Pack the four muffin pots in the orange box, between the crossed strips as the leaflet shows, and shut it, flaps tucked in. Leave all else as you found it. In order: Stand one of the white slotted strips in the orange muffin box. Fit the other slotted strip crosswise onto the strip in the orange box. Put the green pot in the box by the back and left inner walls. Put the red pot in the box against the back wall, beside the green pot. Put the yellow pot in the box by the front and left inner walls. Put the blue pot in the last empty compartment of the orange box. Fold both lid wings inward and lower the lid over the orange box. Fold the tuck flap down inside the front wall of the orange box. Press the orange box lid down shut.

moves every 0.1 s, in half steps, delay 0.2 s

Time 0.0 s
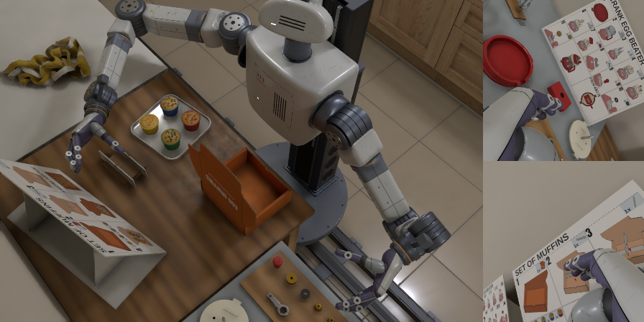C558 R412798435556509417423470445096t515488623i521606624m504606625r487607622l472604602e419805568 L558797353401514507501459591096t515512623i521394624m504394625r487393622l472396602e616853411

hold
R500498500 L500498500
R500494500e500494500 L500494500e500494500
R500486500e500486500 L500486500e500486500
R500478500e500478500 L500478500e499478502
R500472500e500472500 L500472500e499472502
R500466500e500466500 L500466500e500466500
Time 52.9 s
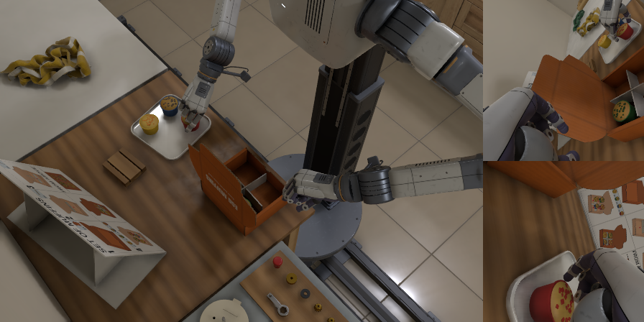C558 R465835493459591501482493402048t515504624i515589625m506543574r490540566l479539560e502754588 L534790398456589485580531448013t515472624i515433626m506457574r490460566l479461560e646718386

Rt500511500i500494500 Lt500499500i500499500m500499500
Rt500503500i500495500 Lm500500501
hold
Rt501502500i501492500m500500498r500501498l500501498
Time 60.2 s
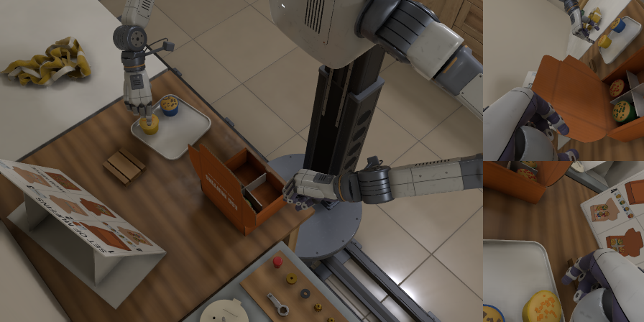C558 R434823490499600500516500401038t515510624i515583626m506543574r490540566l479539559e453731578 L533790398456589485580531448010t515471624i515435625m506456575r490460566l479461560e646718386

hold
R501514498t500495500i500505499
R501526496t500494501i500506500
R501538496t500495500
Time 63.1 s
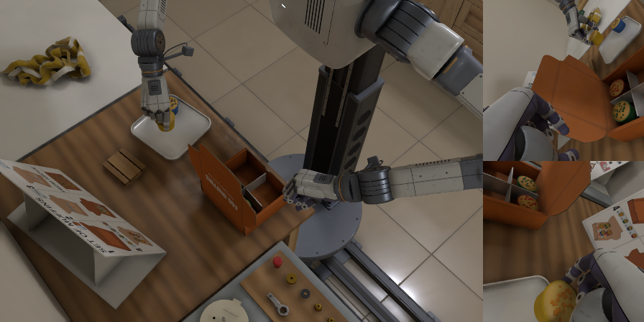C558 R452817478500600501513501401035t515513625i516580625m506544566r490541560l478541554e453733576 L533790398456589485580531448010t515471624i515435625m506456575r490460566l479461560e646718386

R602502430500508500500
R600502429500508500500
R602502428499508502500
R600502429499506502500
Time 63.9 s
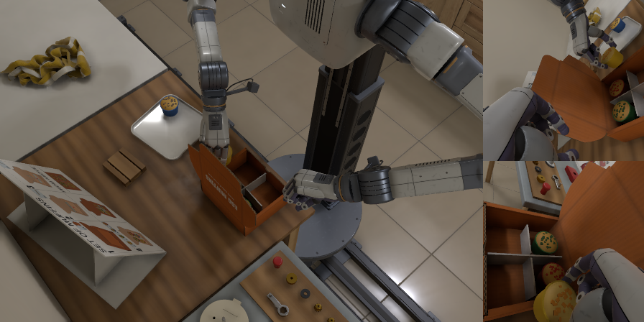C558 R492818450500600500503500400035t515513625i516580625m506544566r490541559l478541553e474766557 L534790398456589485580531448010t515471624i515435625m506456575r490460566l479461560e646718386

R601502432500506500500
R589502437500506500500
R571502450
R544500469
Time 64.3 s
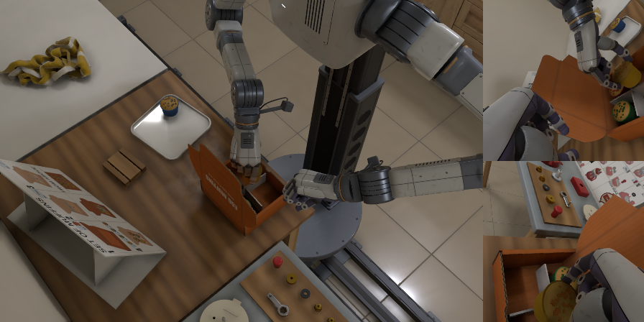C558 R513818436500600501498501400035t515513625i516580625m506544566r490541559l478541553e490777542 L534790398456589485580531448010t515471624i515435625m506456575r490460566l479461560e646718386

R520500487
R504500499500502500500
hold
hold
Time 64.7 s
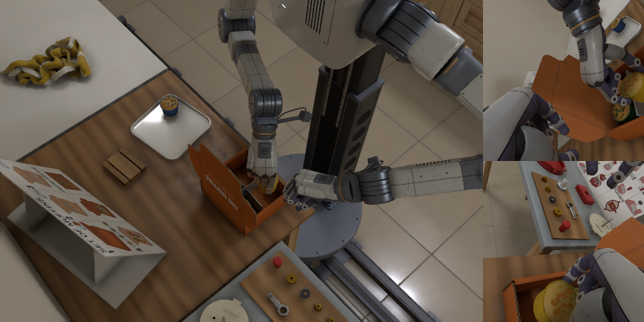C558 R520818430500600501496501400035t515513625i516580625m506544566r490541559l478541553e499780534 L534790398456589485580531448010t515471624i515435625m506456575r490460566l479461560e646718386

R496520499501500502500
R494540498503500505500
R496554501
R498554501
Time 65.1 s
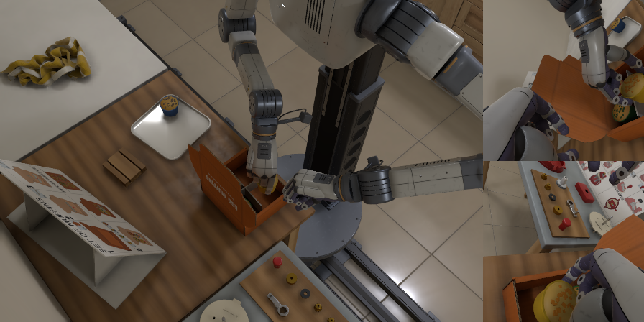C558 R520821431499600501495501400035t515513625i516580625m506544566r490541559l478541553e500780534 L534790398456589485580531448010t515471624i515435625m506456575r490460566l479461560e646718386

R499550502
R500544500
R501534498
R500524500
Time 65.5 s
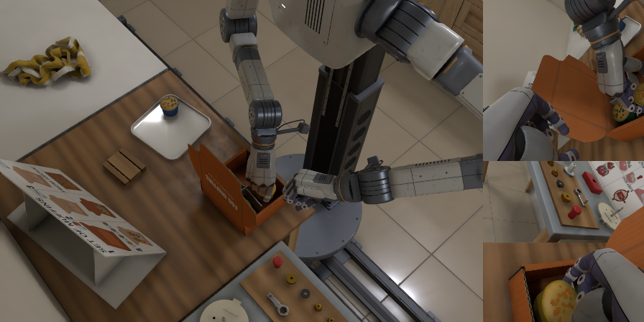C558 R519830431498600502495502400035t515513625i516580625m506544566r490541559l478541553e500780534 L533790398456589485580531448010t515471624i515435625m506456575r490460566l479461560e646718386

R500510500
hold
hold
R500502500502500501500t501503500i500497500
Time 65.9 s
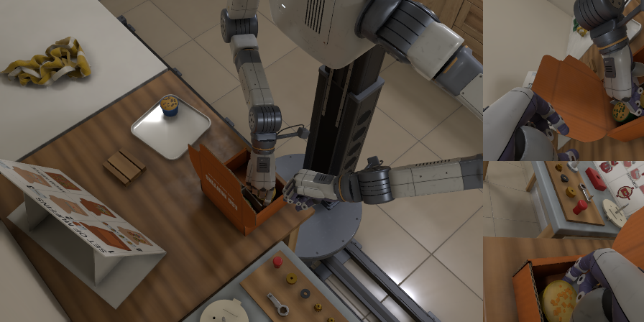C558 R520835431498600502495502400035t515513625i516580625m506544566r490541559l478541553e501780534 L534790398456589485580531448010t515471624i515435625m506456575r490460566l479461560e646718386

Rt500501500i500499500
Rt500498500i500502500
R500500500t500498500i500502500
hold
Ri500501500
Rm500499504r500500502l500499502
Rm500500505l500498503
R500486500m500500506l500499502
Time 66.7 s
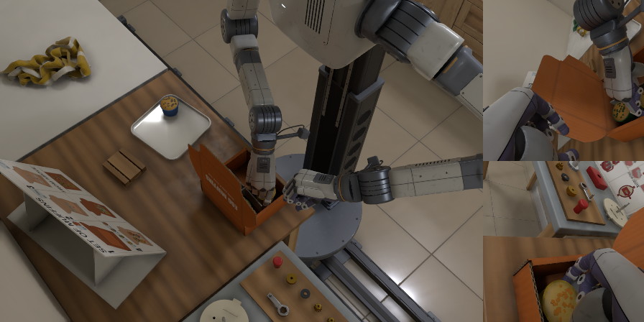C558 R519835431498600503495503400038t515511625i515583625m506544566r490541559l478541553e501780534 L533790398456589485580531448010t515471624i515435625m506456575r490460566l479461560e646718386

R500464500m500500504r500500502l500500502
R498436501
R494418505m500500502r500500502l500500502
R479422523r500500502
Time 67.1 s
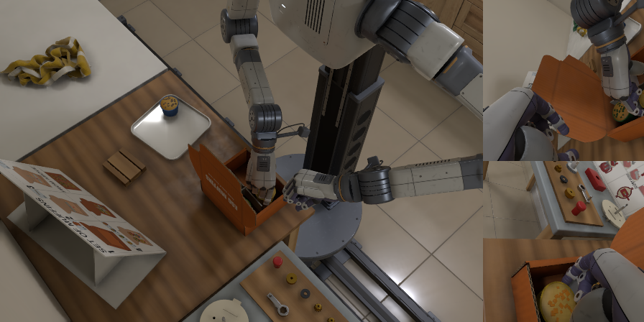C558 R520832431498600503495503400038t515510625i515583625m506544572r490541562l478540556e501780534 L533790398456589485580531448010t515471624i515435625m506456575r490460566l479461560e646718386

R451452552500504500500l501500502e458486550
R427484577500506500500r500500502
R417500590498508499500r500499501l501500501
R415506592499508498500r500499501l500499501
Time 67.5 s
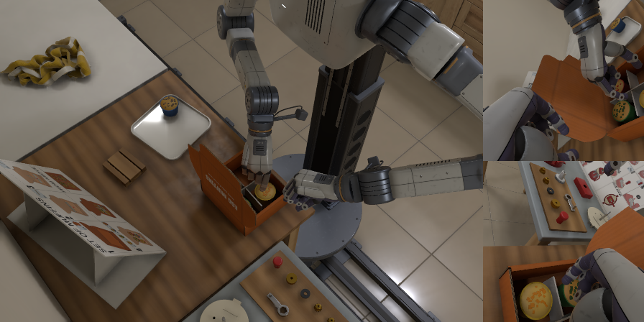C558 R515818435498600502494502400038t515510625i515583625m506544574r490541564l478540558e497779538 L534790398456589485580531448010t515471624i515435625m506456575r490460566l479461560e646718386

R417508590501506498500
R418508588500506500500
R418508588500506500500 L501500498
R415508592500508500500
